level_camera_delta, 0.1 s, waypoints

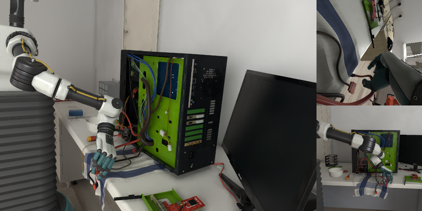R -187 422 761, -42 86 -31, 61 1 -79, 19, tips 15 23 124, 15 71 125, 7 44 74, -10 41 66, -21 39 60. Camera 1188, 1 21 98, 100 -6 0

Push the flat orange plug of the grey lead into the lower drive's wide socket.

R517497511499500499499t500502500i500498499m500500500r500500499l500501499
